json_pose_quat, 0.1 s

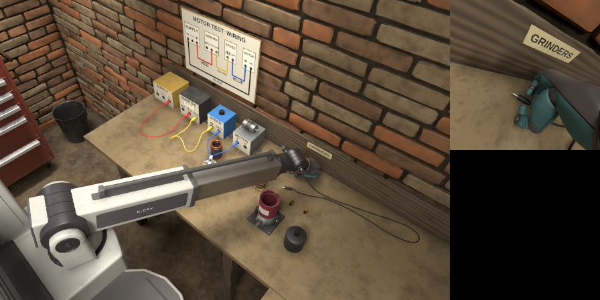R 883 -260 846, 7 16 -99, 93 -37 0, 7, tips 18 29 104, 18 67 105, 6 36 87, -9 31 78, -18 32 70. Base. Camera -5 -612 1957, 50 46 -74, 68 -73 1
{"arm": {"position": [0.883, -0.260, 0.846], "rotation": [0.047, -0.826, -0.558, -0.072], "gripper": 0.007, "thumb": [0.018, 0.029, 0.104], "index": [0.018, 0.067, 0.105], "middle": [0.006, 0.036, 0.087], "ring": [-0.009, 0.031, 0.078], "little": [-0.018, 0.032, 0.070]}, "base": [0.000, 0.000, 0.000]}

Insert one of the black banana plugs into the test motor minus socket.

{"arm": {"position": [0.883, -0.260, 0.845], "gripper": 0.006, "thumb": [0.018, 0.031, 0.104], "index": [0.018, 0.065, 0.105], "middle": [0.006, 0.036, 0.086], "ring": [-0.009, 0.031, 0.077], "little": [-0.017, 0.033, 0.070]}}
